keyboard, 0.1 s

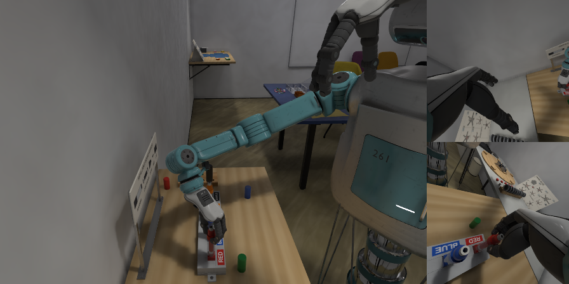R -9 543 554, 0 100 0, 65 0 -76, 21, tips 15 26 124, 24 63 125, 6 61 126. L 189 82 382, 0 100 0, 85 0 53, 96, tips 15 12 123, 21 -106 124, 4 -106 125. Base. Camera 1465, 0 43 90, 100 1 0

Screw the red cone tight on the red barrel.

R> w1 e1 x1 index 0 -2 0
